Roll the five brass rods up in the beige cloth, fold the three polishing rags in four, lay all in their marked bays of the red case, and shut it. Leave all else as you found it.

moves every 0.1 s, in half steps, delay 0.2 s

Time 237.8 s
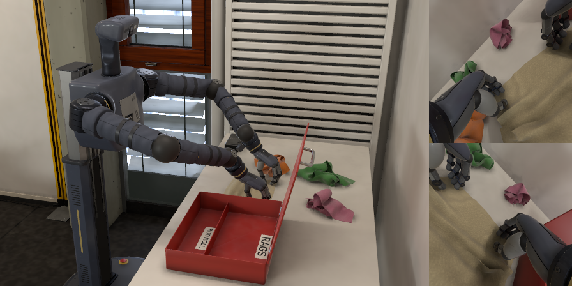C522 R539732673505600500600495495019t516533623i521567626m504567625r487567621l472569609e459655621 L555732717504600498411505545019t515467623i521434626m504433625r487433621l473430610e500657798

Rt499489502i500497499 Lt499512502m500501500
Rt499489502 Lt499512502i499502500m500501500
Rt499489502
Lt500510502
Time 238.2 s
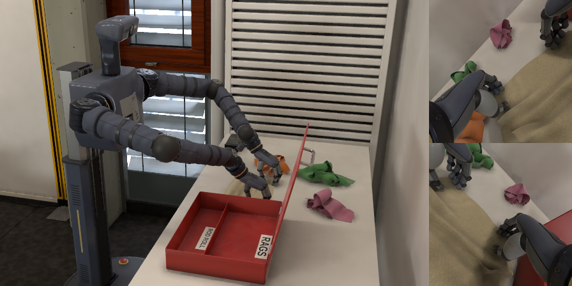C522 R540732673505600500600495495025t515528624i521568626m504568625r487567621l472570609e460655621 L555732717504600498411505545024t515471623i522431626m504432625r487432621l473430610e500657798

Rt500497501i500498500m500497500r501498500l500498500 Lt500502501i500503500m500502500r500503500l500503500
Rt501507499i500496500m500499500r501495500l500495500 L501512502t501493499i500505499m500503499r500506500l500507500
R499512498t502520494i499490498m500496499 Lt502480494i500511497m500506498r500506500
Rt504532487i499484494m500492497r500496500l500496500 Lt503469488i500516494m500509497r500505500l500505500
Rt503527489i499487495r500497500l500497500 Lt503475491i500512496m500507498r500503500l500503500
